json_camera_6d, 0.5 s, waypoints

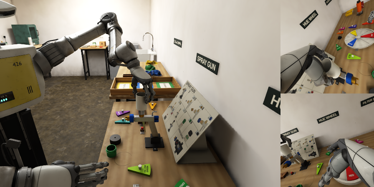R -163 219 491, 34 18 92, 94 0 -35, 104, tips 9 -10 133, 25 112 135, 7 113 135, -11 113 131. L 6 20 763, 0 91 41, -75 -27 60, 60, tips 12 -13 134, 26 -89 135, 6 -89 135, -11 -43 71. Base. Camera 596, -1 -92 -40
{"right": {"position": [-0.163, 0.219, 0.491], "rotation": [0.063, -0.984, 0.167, 0.937, 0.001, -0.350], "gripper": 0.104, "thumb": [0.009, -0.010, 0.133], "index": [0.025, 0.112, 0.135], "middle": [0.007, 0.113, 0.135], "ring": [-0.011, 0.113, 0.131]}, "left": {"position": [0.006, 0.020, 0.763], "rotation": [-0.660, 0.309, -0.685, -0.751, -0.269, 0.603], "gripper": 0.060, "thumb": [0.012, -0.013, 0.134], "index": [0.026, -0.089, 0.135], "middle": [0.006, -0.089, 0.135], "ring": [-0.011, -0.043, 0.071]}, "base": [0.000, 0.000, 0.000]}

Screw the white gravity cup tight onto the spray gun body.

{"right": {"position": [-0.163, 0.219, 0.490], "rotation": [0.063, -0.984, 0.167, 0.937, 0.001, -0.351], "gripper": 0.104, "thumb": [0.009, -0.010, 0.133], "index": [0.025, 0.112, 0.135], "middle": [0.007, 0.113, 0.135], "ring": [-0.011, 0.113, 0.131]}, "left": {"position": [0.006, 0.019, 0.760], "rotation": [0.427, 0.359, -0.830, -0.904, 0.178, -0.388], "gripper": 0.060, "thumb": [0.012, -0.013, 0.134], "index": [0.026, -0.089, 0.135], "middle": [0.006, -0.089, 0.135], "ring": [-0.011, -0.043, 0.071]}, "base": [0.000, 0.000, 0.000]}
